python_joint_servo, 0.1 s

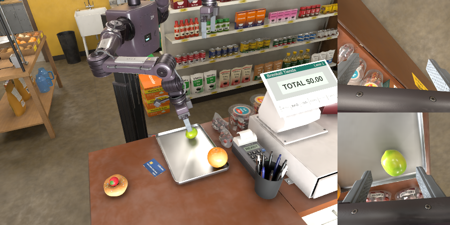R joints 70 67 -66 79 -79 -3 65, 547 -421 84, 21 15 -97, -57 82 0, 71. L joints 154 -14 -144 73 -23 77 -164, 508 -62 371, 0 0 -100, 0 100 0, 110. Torso joints 805. Camera 900 -1173 698, -42 72 -55, 88 46 -8
right.servo_j([1.219, 1.170, -1.160, 1.383, -1.387, -0.044, 1.129])
right.gripper.move(0.071)
left.servo_j([2.683, -0.246, -2.507, 1.267, -0.400, 1.345, -2.863])
left.gripper.move(0.110)
torso.move(0.805)

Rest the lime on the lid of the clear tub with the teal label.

right.servo_j([1.213, 1.162, -1.162, 1.372, -1.379, -0.045, 1.125])
right.gripper.move(0.068)
left.servo_j([2.681, -0.246, -2.509, 1.265, -0.399, 1.346, -2.863])
